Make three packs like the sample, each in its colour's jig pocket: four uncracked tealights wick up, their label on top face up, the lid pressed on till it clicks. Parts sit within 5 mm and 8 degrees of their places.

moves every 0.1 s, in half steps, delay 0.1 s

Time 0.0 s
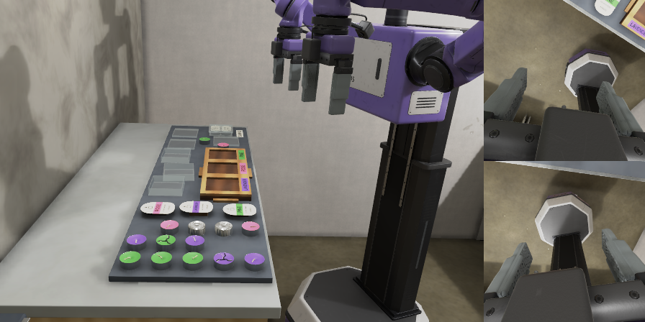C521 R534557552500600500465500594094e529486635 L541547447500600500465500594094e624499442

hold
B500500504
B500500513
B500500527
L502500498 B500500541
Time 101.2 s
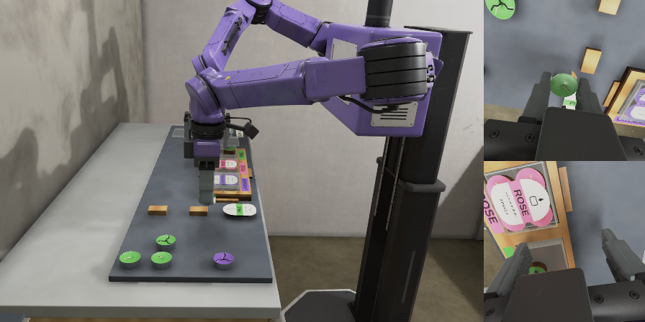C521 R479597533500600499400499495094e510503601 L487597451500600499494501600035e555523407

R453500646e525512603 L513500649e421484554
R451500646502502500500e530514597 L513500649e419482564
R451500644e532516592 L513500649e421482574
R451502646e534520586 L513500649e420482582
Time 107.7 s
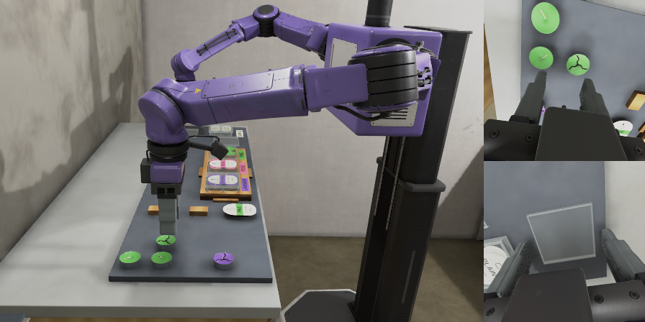C521 R454606604500600500400500496094e522516640 L472598416500600501494499600046e554526407

L492540462
hold
L498508496
hold
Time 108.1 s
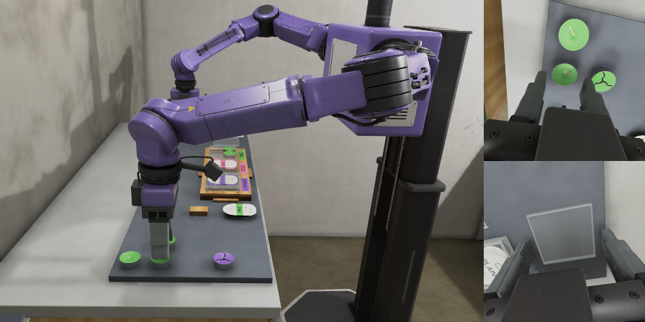C521 R454606604500600500400500496094e522516640 L471604409500600500494500600046e552528407

hold
hold
L496518500
L494532500e490520504
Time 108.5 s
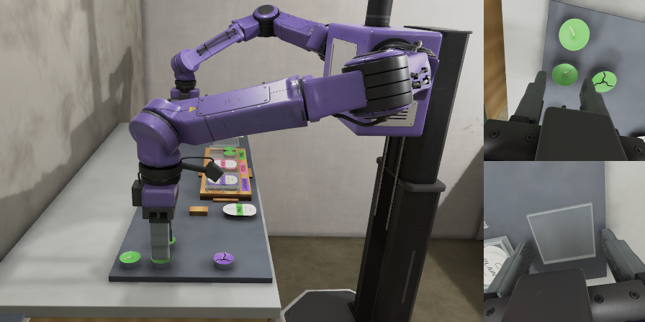C521 R454606604500600500400500496094e522516639 L471604409500600500494500600046e552528407

L494536500e488522505
L496526500e492516504
L498514500
hold
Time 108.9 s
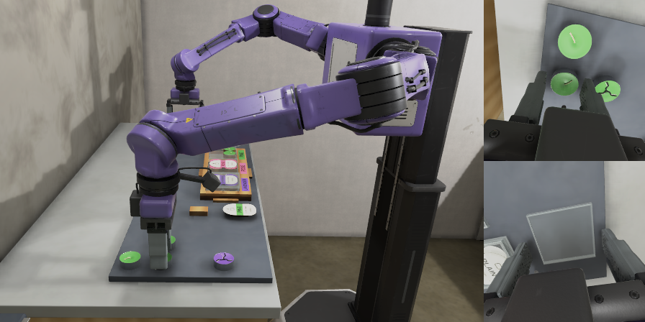C521 R454606604500600500400500496094e522516639 L470609409500600500494500600046e551531408

hold
L500500500500500500486
L500500500
hold
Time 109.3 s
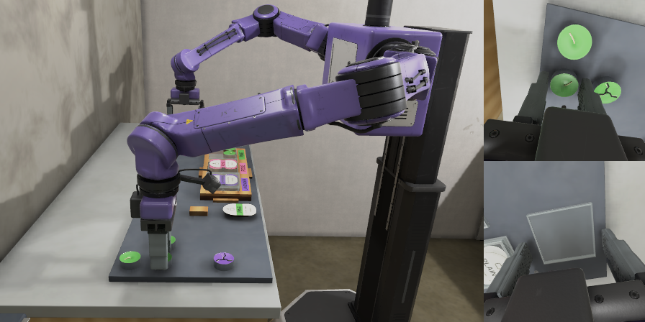C521 R454606604500600500400500496094e522516639 L470610409500600500494500600035e551531408

hold
L500496500
L500474500
L502450506
L505432530
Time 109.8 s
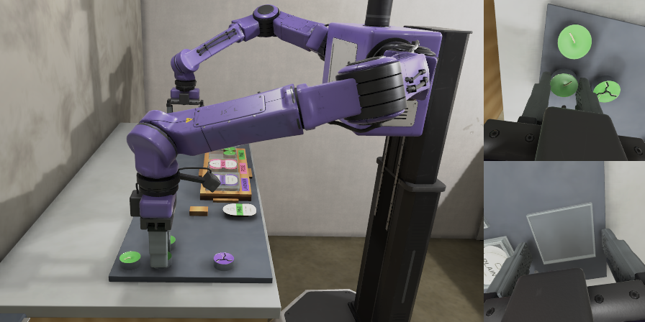C521 R454606604500600500400500496094e522516639 L470608409500600500494500600035e551531408

L509430562
L512448599
L514470623e496482504
L516488639e486488509
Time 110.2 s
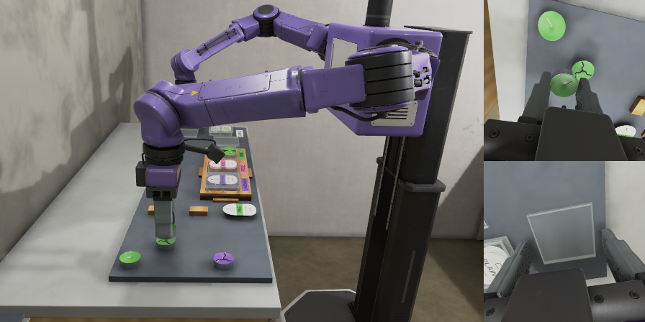C521 R455606604500600500400500496094e522516639 L471598419499600500494500600035e553526407

L515498643e477490515
L515500645e469488521
L517500645e463484526
L517500645e456484532
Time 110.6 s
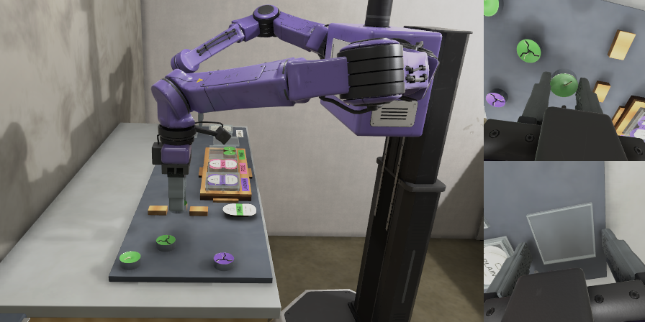C521 R454606604500600500400500496094e522516639 L473597441500600499494501600035e550524409

L517500645e452484538
L517500645e448486544
L517500645e444486551
L517500645e441488557
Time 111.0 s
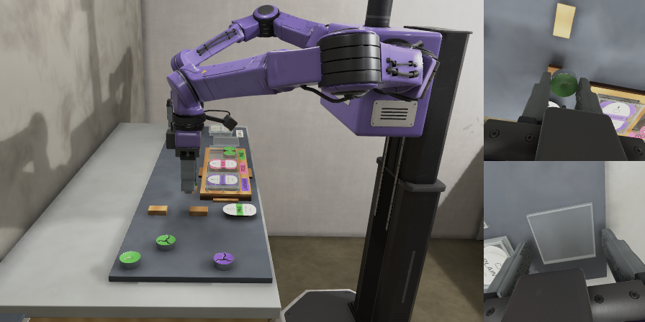C521 R454606604500600500400500496094e522516639 L476597464500600499493500600035e543522415

L517500645e439488565
L517500645e439488573
L517500645e438488583
L517500645e442488587
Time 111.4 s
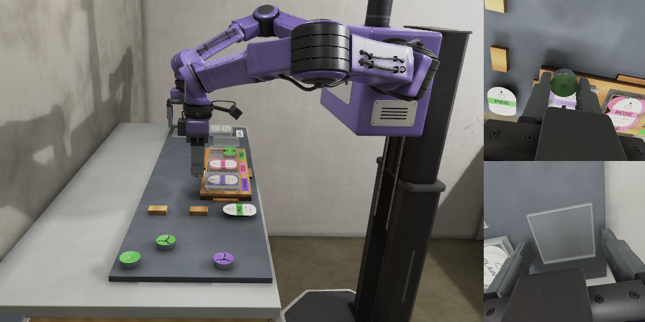C521 R454606604500600500400500496094e522516639 L478597487500600499494501600035e533519425

L515498645e446492594
L515498645e449494600
L517500645e453498608
L517500645e459500612
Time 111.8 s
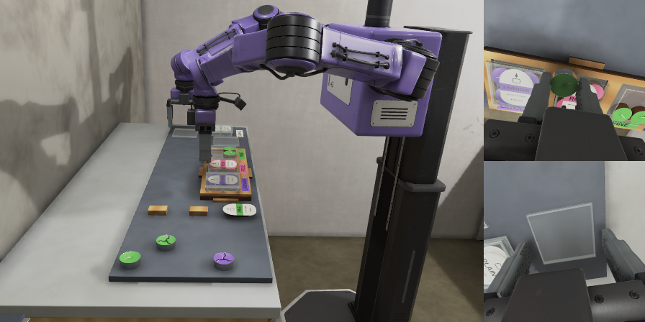C521 R454606604500600500400500496094e522516640 L481597513500600499494501600035e522518444

L517500645e467502613
L515500643e473508617
L516502637e481510615
L513508617e487516600
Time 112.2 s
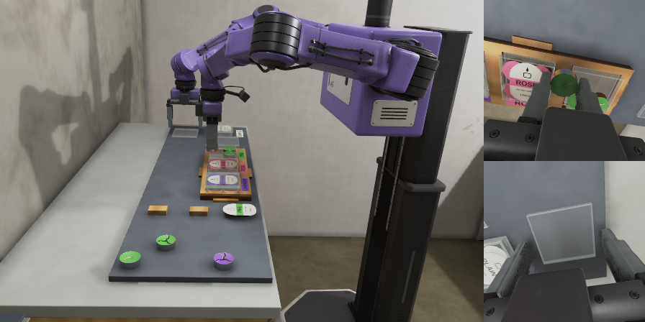C521 R454606604500600500400500496094e522516639 L484598535500600499494501600035e517518462

L510516591
L508514554
L503510526
hold
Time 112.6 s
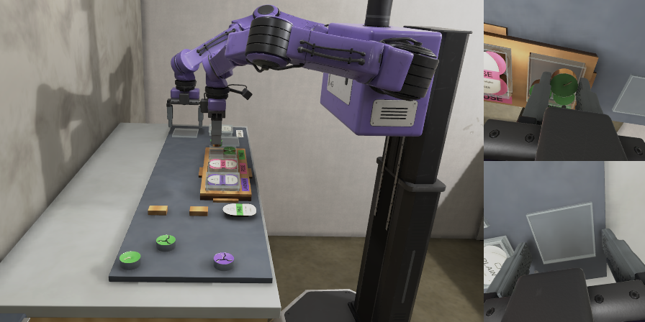C521 R454606604500600500400500496094e522516639 L485600547500600500494500600035e516520472

hold
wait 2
L502506500
L504512498
L504520498
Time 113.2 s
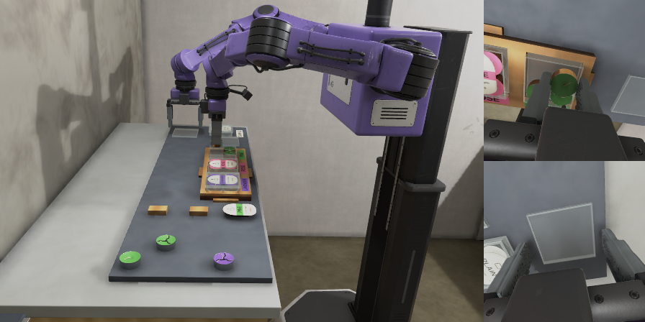C521 R454606604500600500400500496094e522516639 L485600547500600500494500600035e516521473

L502524500
L500520504
L500512508
hold
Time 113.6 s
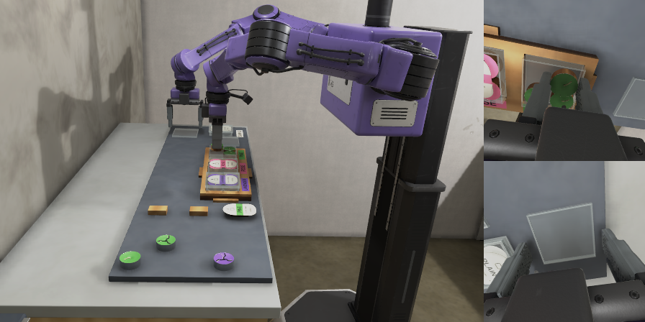C521 R454606604500600500400500496094e522516639 L485603547500600500494500600035e516522473

L500502504500500500510
L500500502500500500507
hold
hold
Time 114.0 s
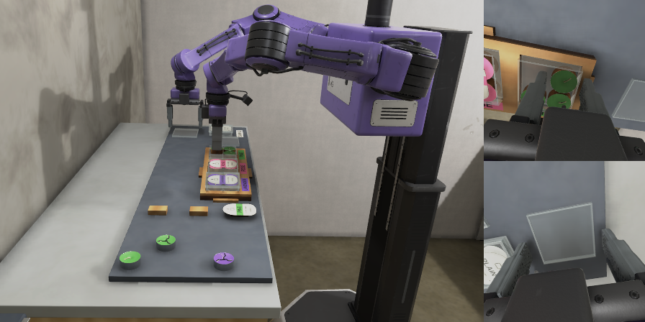C521 R454606604500600500400500496094e522516639 L485604548500600500494500600042e516523474

L502496500
L502474500
L500454492e503478486
L490454457e504474456
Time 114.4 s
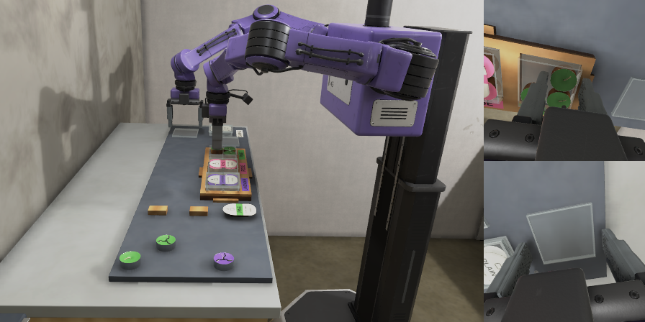C521 R454606604500600500400500496094e522516639 L486601548500600500494500600042e516521474

L482470415e504486422
L476488379
L472496361500500498504
L471500355e523496383
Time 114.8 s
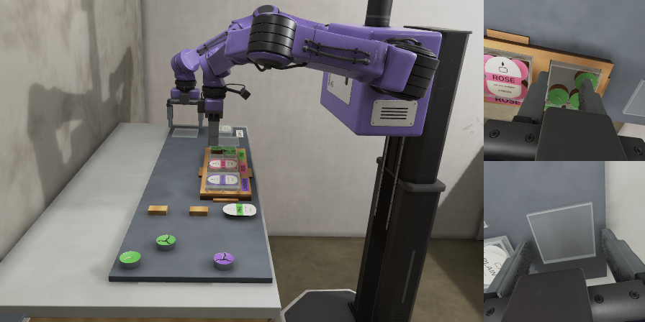C521 R454606604500600500400500496094e522516640 L483597536499600500494500600043e517519465

L471500355e529502387
L471500355e535506389
L471500353e539508398
L471500353e542506406
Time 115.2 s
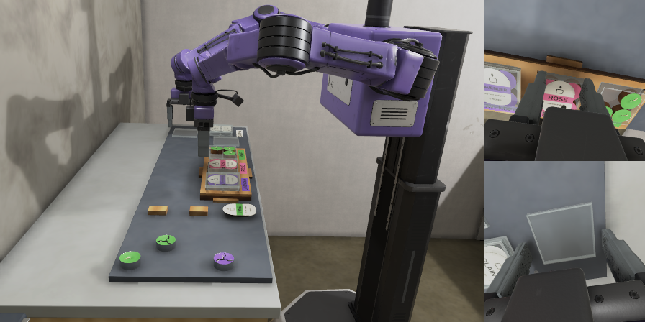C521 R454606604500600500400500496094e522516640 L477597510500600501494499600046e522519442

L471502353e546506412
L471500353e548510418
L471500353e550512424
L471500353e549512432
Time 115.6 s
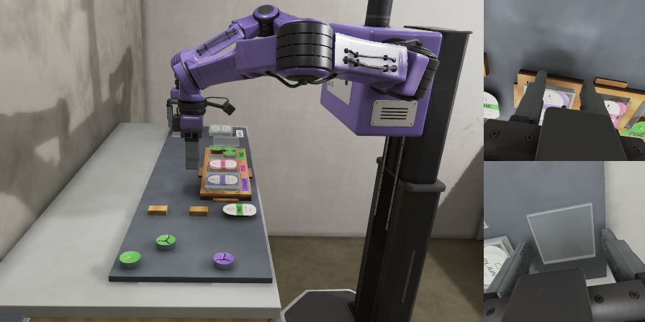C521 R454606604500600500400500496094e522516640 L473597490500600501494500600046e528520432

L471500353e547514440
L471500355e547514446
L471500355e542516454
L473500355e540514460
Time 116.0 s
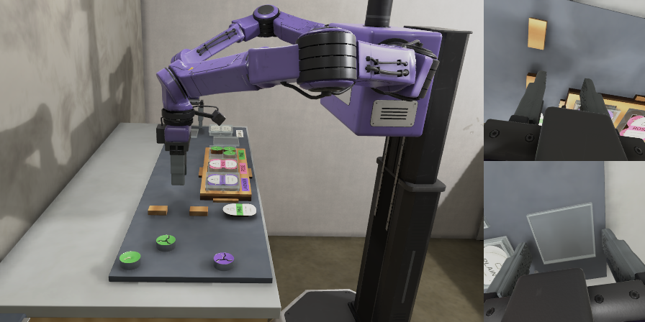C521 R454606604500600500400500496094e522516640 L469597466500600501494500600046e535522421

L471500353e534514467
L471498353e529516473
L471500353
L471500355
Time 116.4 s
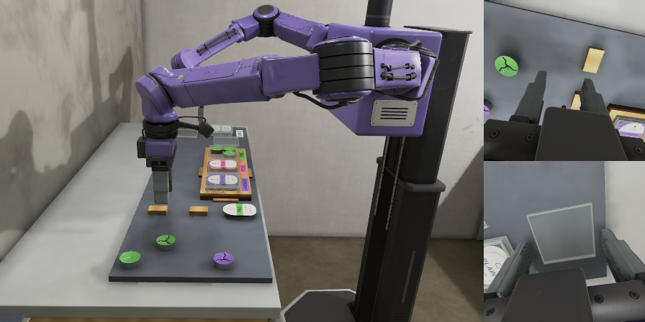C521 R454606604500600500400500496094e522516640 L464597443501600501494499600046e541524416

L471500355
L471506357
L472514365
L479532395e483532513
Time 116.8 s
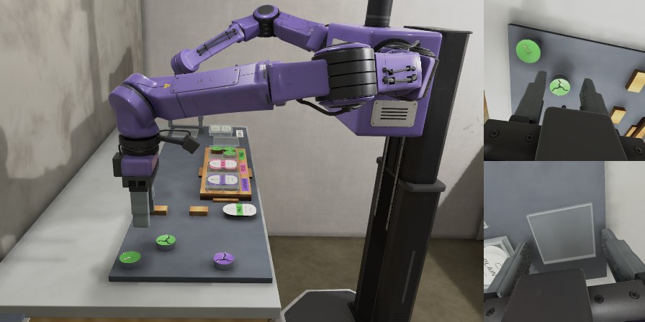C521 R454606604500600500400500496094e522516640 L459598420501600501494499600046e542527415

L485544427
L492540464498500502500
hold
hold
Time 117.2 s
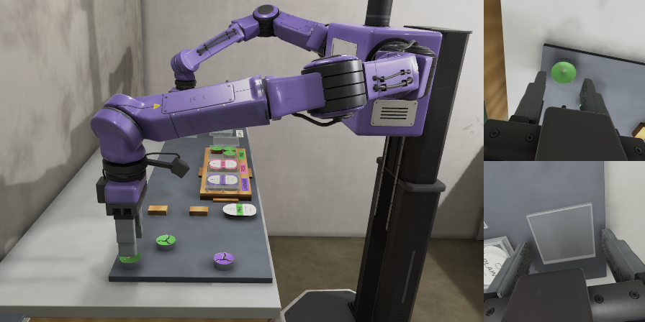C521 R454606604500600500400500496094e522516640 L457604408501600500494500600046e539531417

hold
hold
hold
L498518500
L496534500
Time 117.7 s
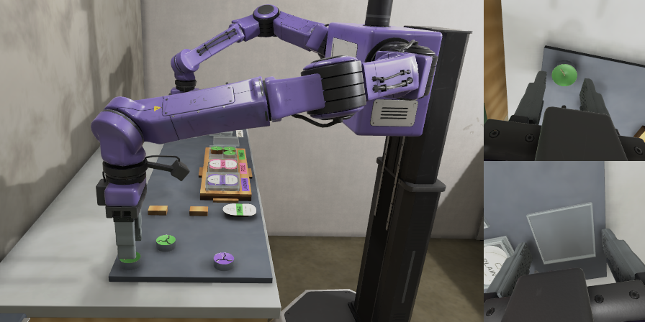C521 R454606604500600500400500496094e522516639 L457604408500600500494500600046e539532417

L496538500
L498528500
hold
hold
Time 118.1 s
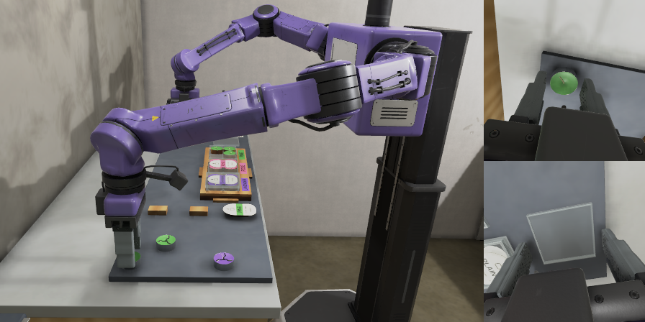C521 R454606604500600500400500496094e522516639 L456609408500600500494500600046e537534419

hold
L500500500500500500486
hold
hold
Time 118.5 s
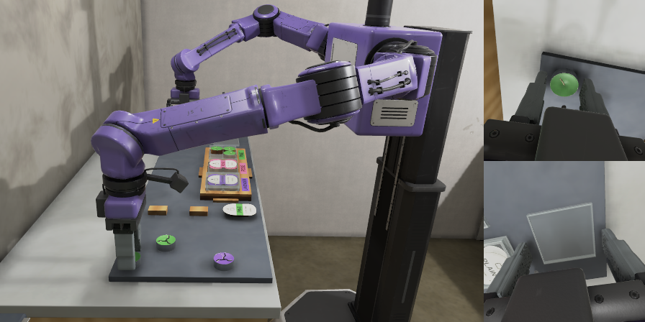C521 R454606604500600500400500496094e522516639 L457610408500600500494500600035e537534419

hold
L500496500
L500474500
L502450506
L509432532
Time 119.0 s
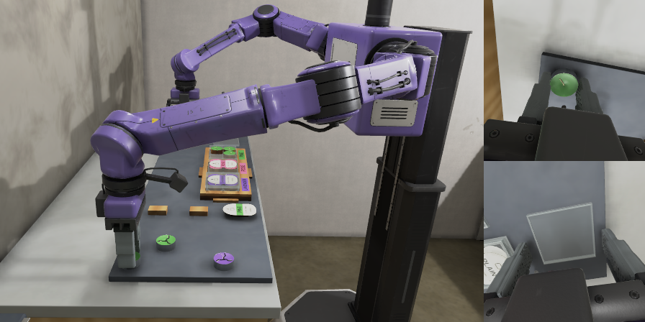C521 R454606604500600500400500496094e522516639 L456609408500600500494500600035e537534419

L515430565
L523448601e527466479
L530470628e519476485
L534488642e514484491
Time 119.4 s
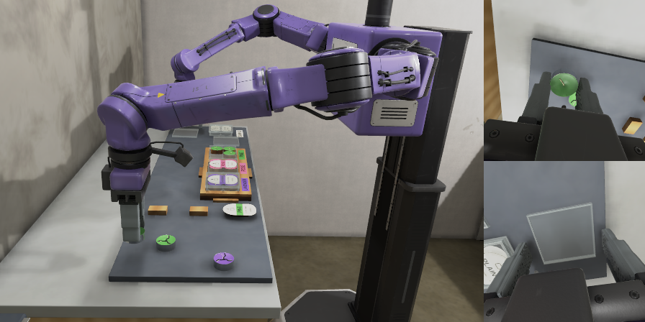C521 R455606604500600500400500496094e522516639 L459598418500600499494501600035e542527415

L533496648e504482500
L535498650e494484508
L535500652e481486517
L535500652e479486521
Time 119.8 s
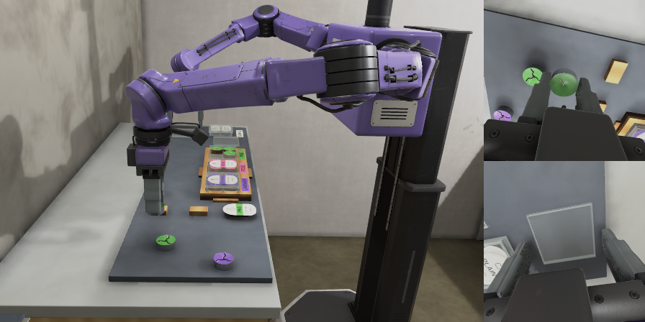C521 R454606604500600500400500496094e522516639 L463597438500600499494501600035e542525415

L535500652e471486529
L535500650e464486536
L535500650e460482544
L535500650e456484552
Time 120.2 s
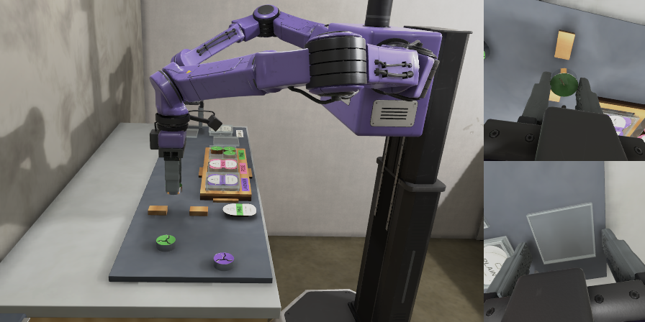C521 R454606604500600500400500496094e522516639 L468597462500600499494501600035e538523419

L535500650e453482560
L535500648e453488564
L533500648e451490574
L533500648e452490580
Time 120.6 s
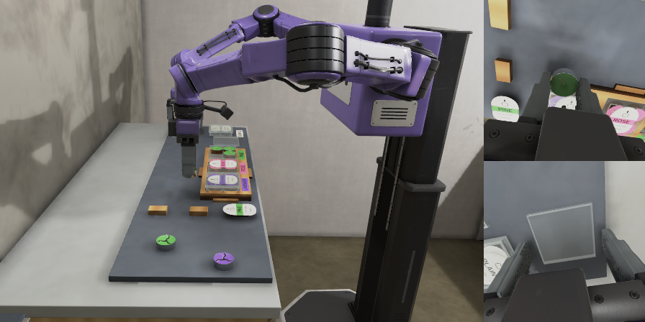C521 R454606604500600500400500496094e522516639 L474597485500600499494501600035e530520428

L533500648e454488588
L535498648e455490598
L535498648e461492600
L535500648e465498607
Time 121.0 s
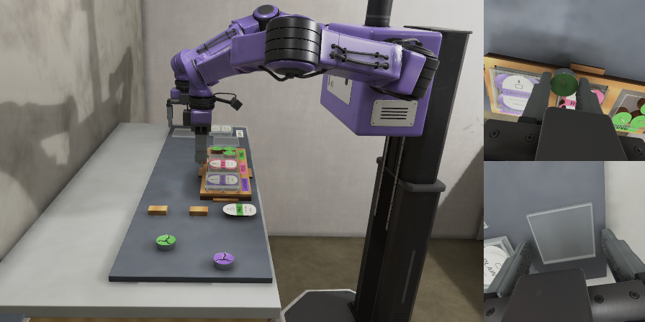C521 R454606604500600500400500496094e522516639 L479597509500600499494501600035e523518442

L534502642e471502609
L528510621e480506593
L524516595e487510575
L513516559
